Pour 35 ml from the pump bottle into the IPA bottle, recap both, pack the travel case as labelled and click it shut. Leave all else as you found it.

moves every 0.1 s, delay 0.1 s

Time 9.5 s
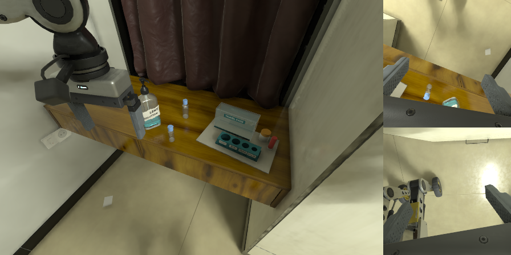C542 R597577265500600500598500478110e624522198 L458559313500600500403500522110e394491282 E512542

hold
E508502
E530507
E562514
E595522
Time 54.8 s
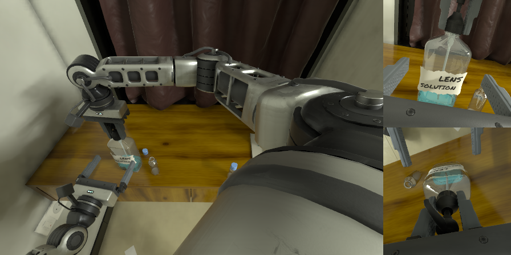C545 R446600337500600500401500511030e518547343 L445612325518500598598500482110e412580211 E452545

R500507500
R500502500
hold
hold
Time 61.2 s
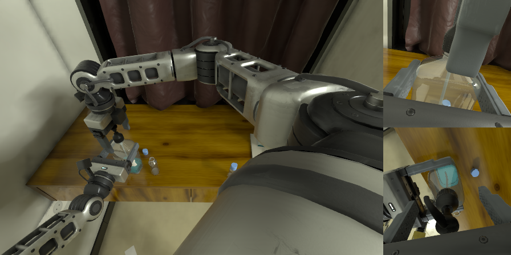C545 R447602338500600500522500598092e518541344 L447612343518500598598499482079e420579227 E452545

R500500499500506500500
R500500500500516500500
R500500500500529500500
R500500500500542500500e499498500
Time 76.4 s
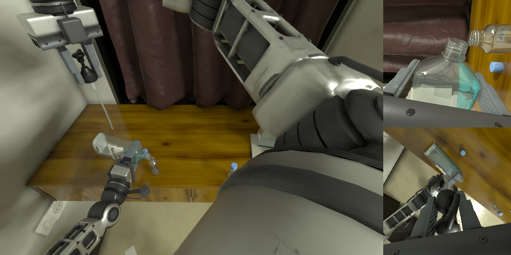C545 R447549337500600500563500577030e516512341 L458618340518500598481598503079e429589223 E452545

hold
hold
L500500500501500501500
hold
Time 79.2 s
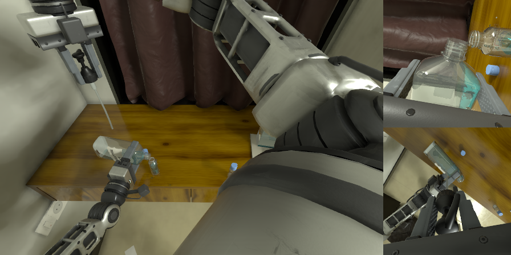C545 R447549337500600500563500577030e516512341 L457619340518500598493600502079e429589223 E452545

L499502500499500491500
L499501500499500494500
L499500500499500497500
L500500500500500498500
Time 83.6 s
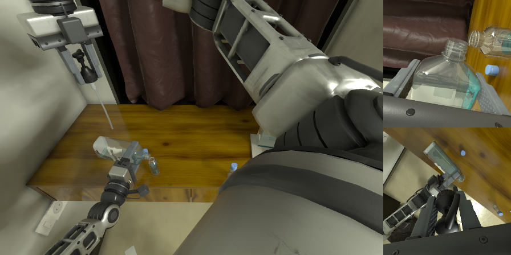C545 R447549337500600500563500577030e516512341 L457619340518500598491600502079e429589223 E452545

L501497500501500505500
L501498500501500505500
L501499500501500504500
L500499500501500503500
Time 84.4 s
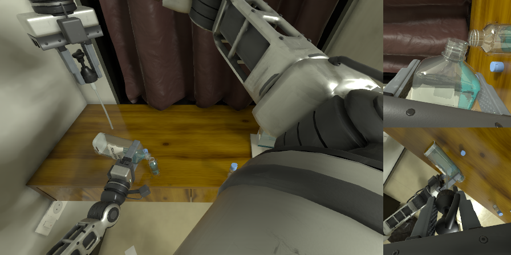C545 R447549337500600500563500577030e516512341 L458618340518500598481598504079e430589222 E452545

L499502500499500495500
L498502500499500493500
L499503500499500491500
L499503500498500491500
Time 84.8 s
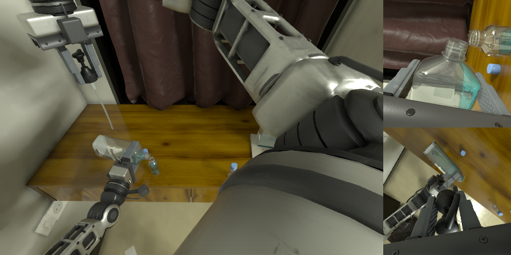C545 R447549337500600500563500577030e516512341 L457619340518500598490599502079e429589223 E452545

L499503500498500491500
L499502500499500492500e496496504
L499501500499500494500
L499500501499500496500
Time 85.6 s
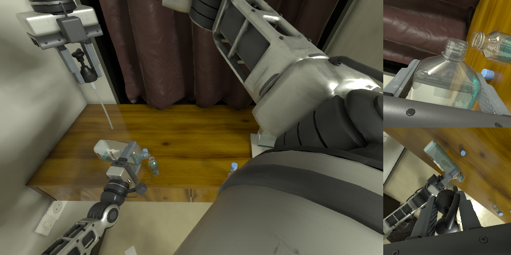C545 R447548337500600500563500577030e516512341 L457620340518500598506600499079e428587224 E452545

hold
hold
hold
hold
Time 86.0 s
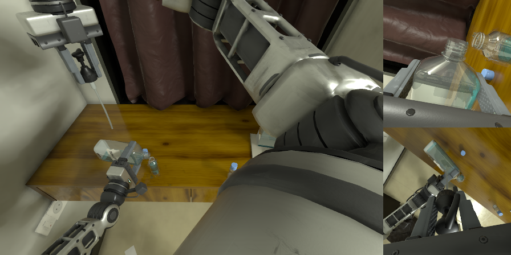C545 R447548337500600500563500577030e516512341 L457620340518500598506600499079e428587224 E452545

hold
hold
hold
hold
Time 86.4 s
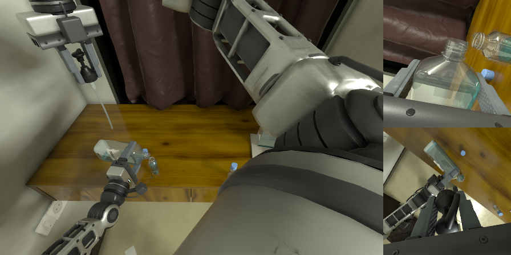C545 R447548337500600500563500577030e516512341 L457620340518500598506600499079e428587224 E452545

hold
hold
hold
hold
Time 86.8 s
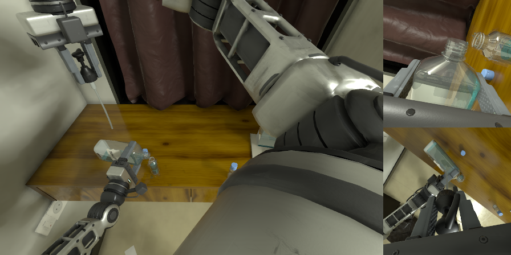C545 R447548337500600500563500577030e516512341 L457620340518500598506600499079e428587224 E452545

hold
hold
hold
hold
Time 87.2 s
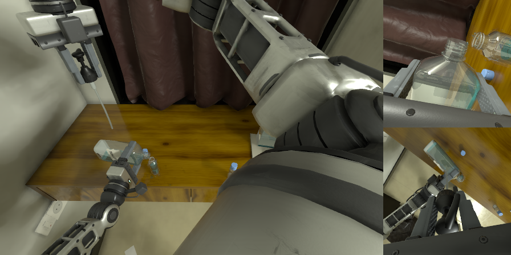C545 R447548337500600500563500577030e516512341 L457620340518500598506600499079e428587224 E452545

hold
hold
hold
hold
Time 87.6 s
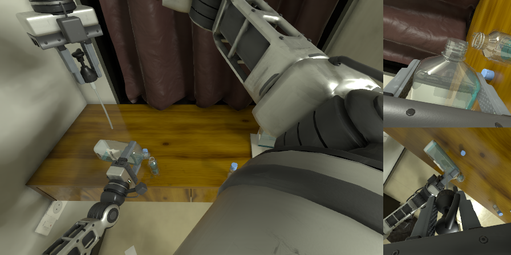C545 R447548337500600500563500577030e516512341 L457620340518500598506600499079e428587224 E452545

hold
hold
hold
hold
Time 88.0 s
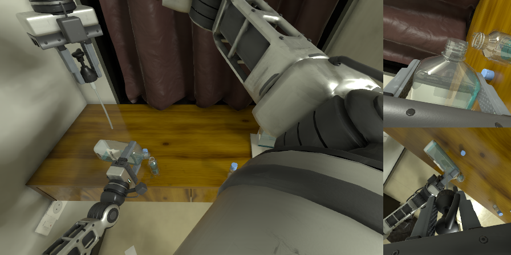C545 R447548337500600500563500577030e516512341 L457620340518500598506600499079e428587224 E452545

hold
L500500500500500497500
L499500500499500492500
L497500500498500488500
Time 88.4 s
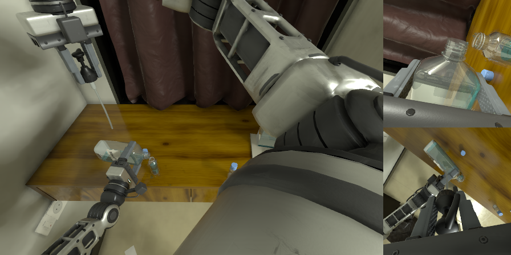C545 R447548337500600500563500577030e516512341 L457620340518500598509600498079e428587225 E452545

L496500501497500484500
L495499501497500482500
L494496501497500482500
L493492501497500483500
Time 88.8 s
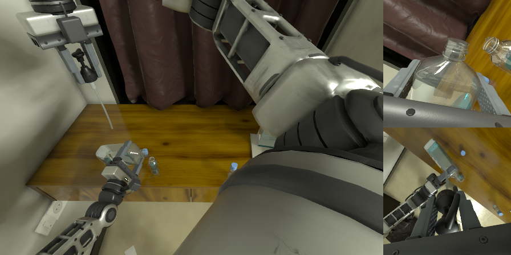C545 R447548337500600500563500577030e516512341 L455620341518500598533594494079e427586225 E452545

L493488502497500483500
L492486502497500482500
L492486502497500482500
L491486502498500483500
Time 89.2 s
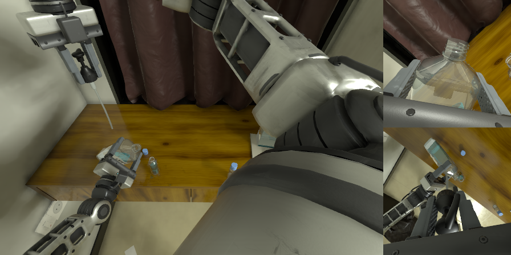C545 R447548337500600500563500577030e516512341 L452615341518500598557581489079e424584225 E452545

L492488502498500483500
L493490502497500482500
L493491502497500482500
L494492501497500482500
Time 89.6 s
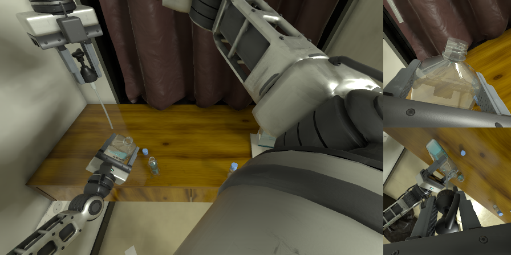C545 R447548337500600500563500577030e516512341 L448610342518500598577562486079e420581225 E452545

L495494501497500483500e494492502
L496495501497500483500
L497497501497500482500
L498499501497500482500
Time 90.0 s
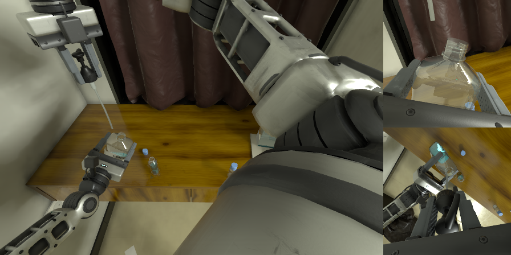C545 R447549337500600500563500577030e516512341 L446607343518500598591539484079e418578225 E452545

L500501501497500482500
L502506500497500482500
L503511499497500483500
L504511499498500487500
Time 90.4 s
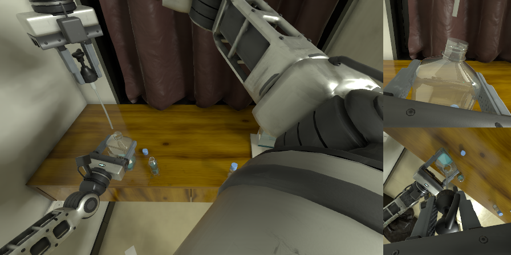C545 R447549337500600500563500577030e516512341 L446609343518500598598511482079e418578226 E452545

L503508500498500491500
L502504500
R500501500
R500506500 L500500500500500500500
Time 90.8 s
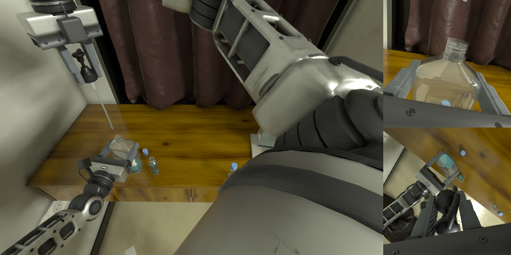C545 R447549337500600500563500577030e516512341 L448612343518500598598500482079e420579227 E452545

R500513500
R500521500
R500527500
R500530500
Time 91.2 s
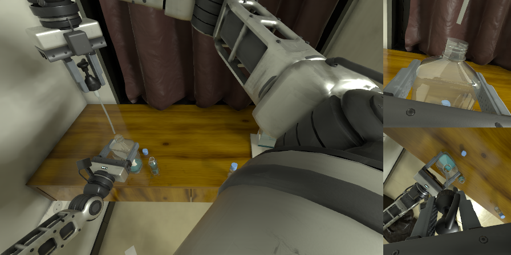C545 R447555337500600500563500577030e517515342 L448612343518500598598500482079e420579227 E452545

R500533500
R500539500
R500545500
R500548500
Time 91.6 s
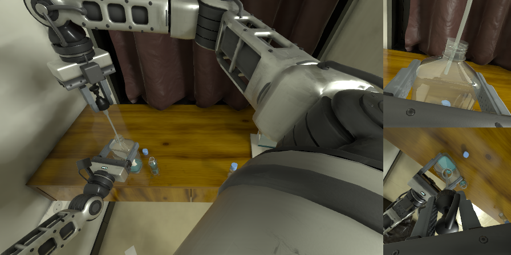C545 R447571337500600500563500577030e518522344 L448612343518500598598500482079e420579227 E452545

R500548500e502518502
R500543500
R500536500
R500526500
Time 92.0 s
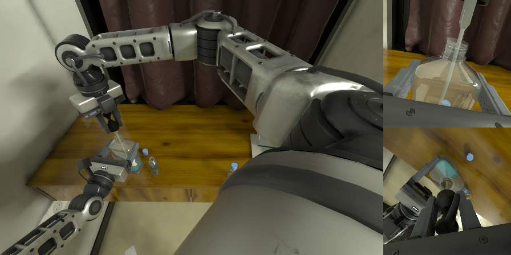C545 R447591337500600500563500577030e518530344 L448612343518500598598500482080e420578227 E452545

R500516500 L500500500500500500490
R500507500
R500502500
hold
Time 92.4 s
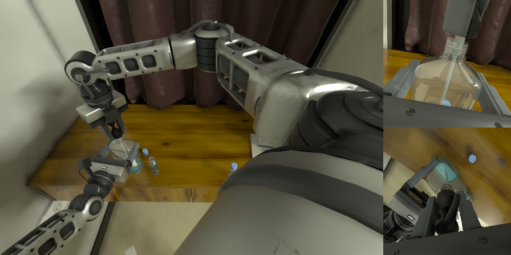C545 R447597337500600500563500577030e518534344 L448612343518500598598500482081e420579227 E452545

hold
hold
hold
hold
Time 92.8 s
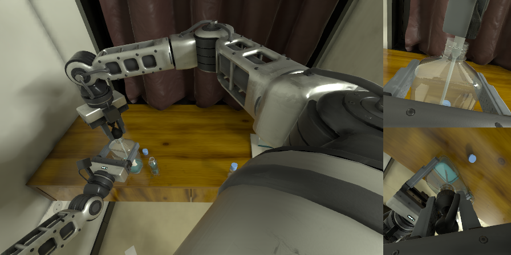C545 R447597337500600500563500577030e518534344 L448612343518500598598500482082e420579227 E452545

hold
R499499500
hold
hold
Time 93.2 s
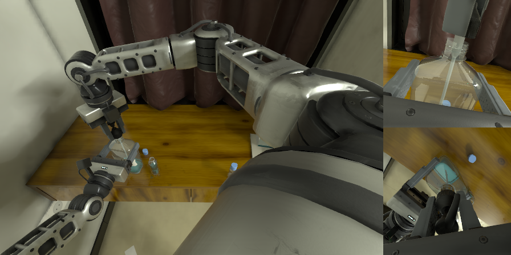C545 R447597337500600500563500577030e518534344 L448612343518500598598500482082e420579227 E452545

hold
R501503499
R501507499
R501510499
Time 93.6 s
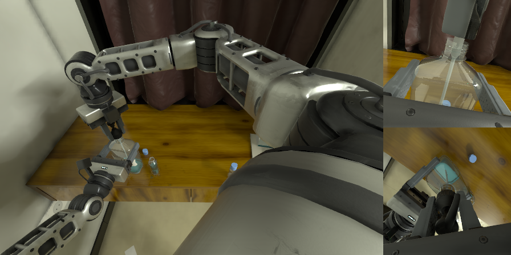C545 R447598337500600500563500577030e518534344 L448612343518500598598500482082e420579227 E452545

R501509500
R501506500
hold
hold
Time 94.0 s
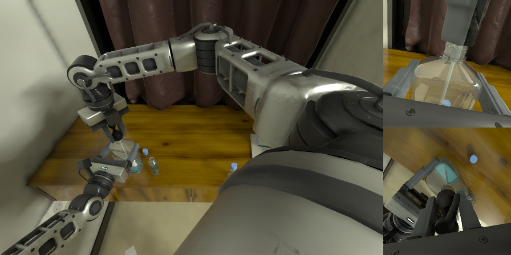C545 R447599337500600500563500577030e518535344 L447612343518500598598500482082e420579227 E452545

R501503501
R501501502
R500501502
R499501500
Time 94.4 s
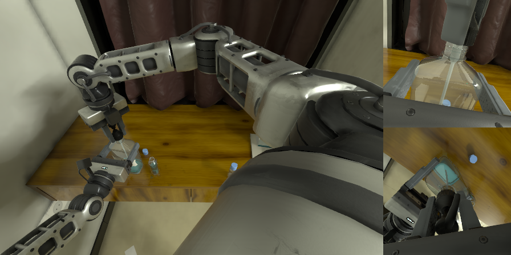C545 R447599338500600500563500577030e518535344 L448612343518500598598500482082e420579227 E452545

R499500498
hold
R500499498
R501500498
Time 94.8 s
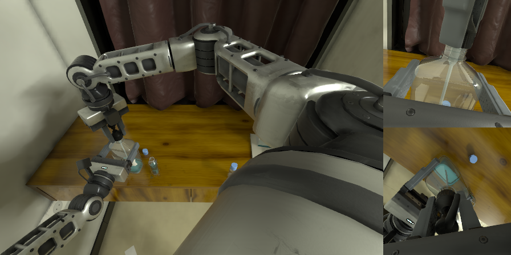C545 R446599337500600500563500577030e518535344 L448612343518499598598500482082e420578227 E452545

R501500498
R502500498
hold
R502500499
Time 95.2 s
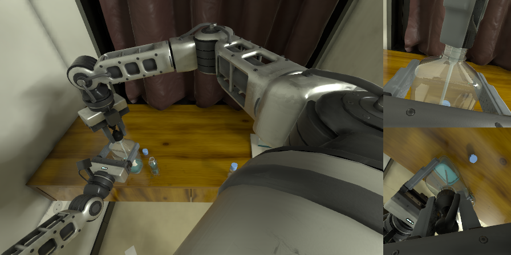C545 R447600337500600500563500577030e518535344 L448612342518499598598500482082e420579227 E452545

R502500500
R502500501
R501499501
R500499501
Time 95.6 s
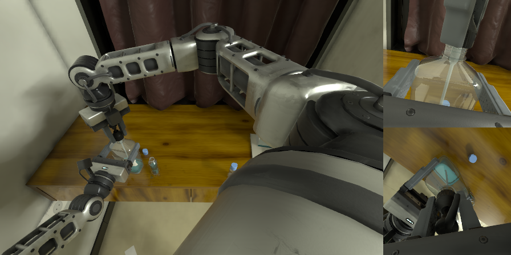C545 R447600337500600500563500577030e519535344 L448612343518500598598500482082e420579227 E452545

R499500501 L498500500
R499501501
R499503500
R500504499
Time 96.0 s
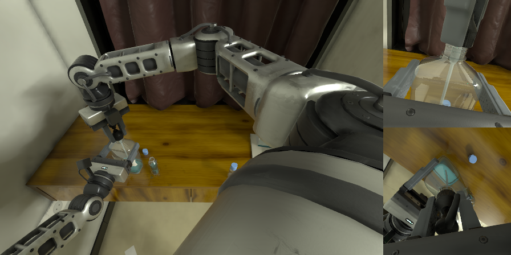C545 R447600338500600500563500577030e518535344 L448612343518500598598500482082e420579227 E452545

R500503499
R501501499
hold
hold
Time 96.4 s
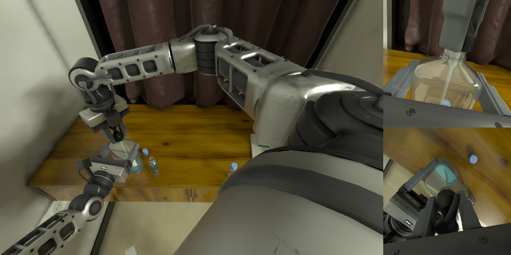C545 R447601337500600500563500577030e518535344 L448612343518500598598500482082e420579227 E452545

hold
R500503500
R500505501500502500500
R500504500500511500500
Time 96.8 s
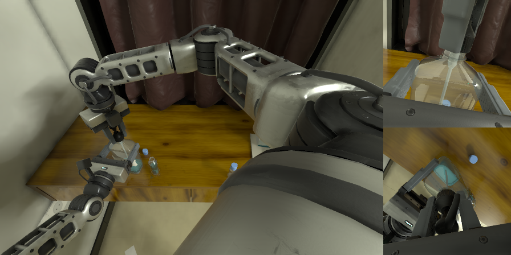C545 R447601337500600500564500577030e518536344 L448612343518500598598500482082e420579227 E452545

R501502500500522499500
R501502500500535499500
R501502500500546500500
R501502500500551500500
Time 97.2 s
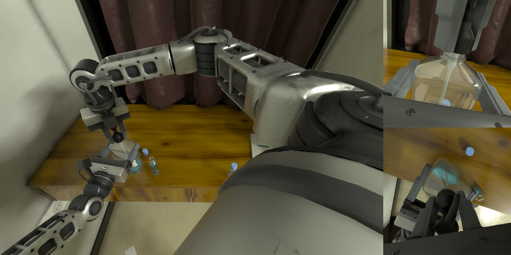C545 R447602337500600499588501547030e518536344 L448612343518500598598500482082e420579227 E452545

R501502500500552499500e500498500
R501502500500552499500
R501502500500552499500
R501502500500552499500
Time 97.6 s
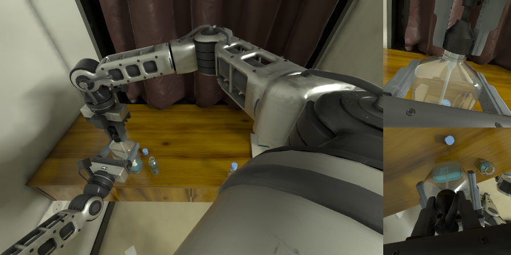C545 R446601337499600499596501473030e518536344 L448612343518500598598500482082e420579227 E452545

R502502500500552499500
R502503500500552499500
R502503500500552499500
R502503500500552499500
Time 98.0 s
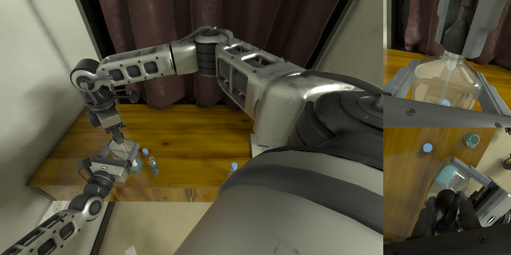C545 R446601337499600500551501414030e518536344 L448612343518500598598500482082e420578227 E452545

R502502500500552499500
R502502500499552498500
R502503500499552498500e497500499
R501503499500552499500
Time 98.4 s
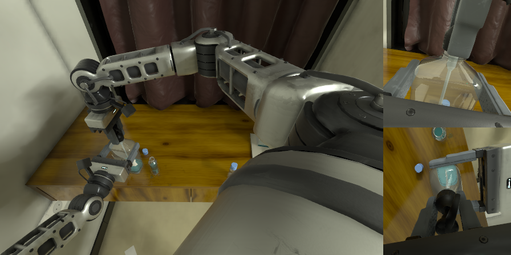C545 R446602338499600500477500403030e518537344 L448612343518500598598499482082e420578227 E452545

R502502499500552499500
R502503499499552499500
R502503500499552499500
R501502499499552499500
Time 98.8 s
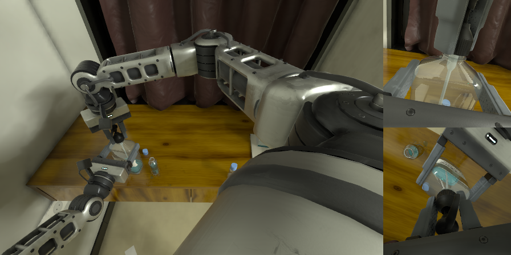C545 R446602338499600501416499446030e518538344 L448613343518500598598500482082e420579227 E452545

R501502499499552499500e499498500
R501502499499552499500 Le499499501
R501502499499552499500
R502502499499551499500
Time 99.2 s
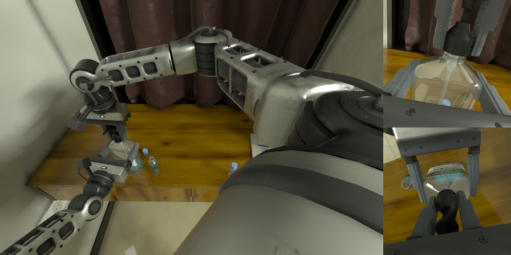C545 R446602338499600501402499519030e518536344 L447612343518500598598500482082e420578227 E452545

R502503499499550499500
R501503499499541500500
R501502499499530500500
R501502499500517499500
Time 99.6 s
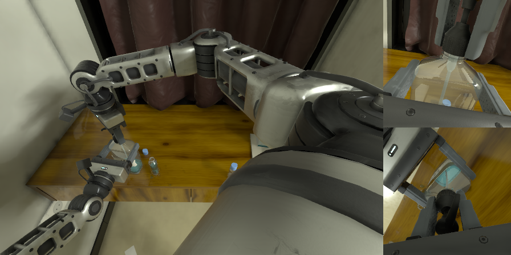C545 R446602338500600500433499574030e518537344 L447612343518500598598500482082e420578227 E452545

hold
hold
hold
R501502500499500500500
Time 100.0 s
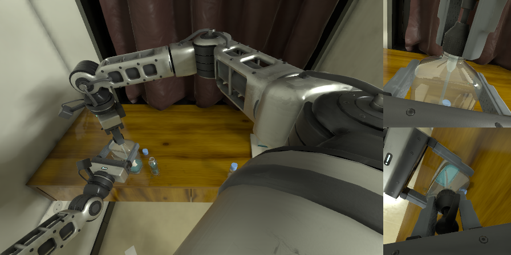C545 R446602338500600501441499581030e518537344 L447612343518500598598500482082e420578227 E452545

R501502499499500500540
R501502499500500500540
R501502499500500500540
R500500500500500500529
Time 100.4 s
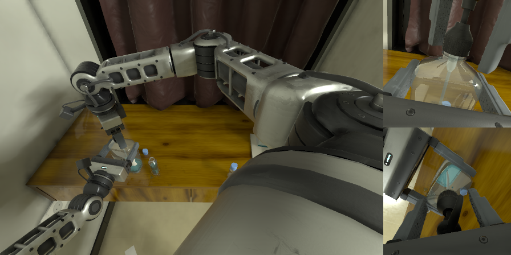C545 R447603337500600501441500581070e518538344 L447612343518500598598500482082e420578227 E452545

hold
hold
hold
R500500500500491500500
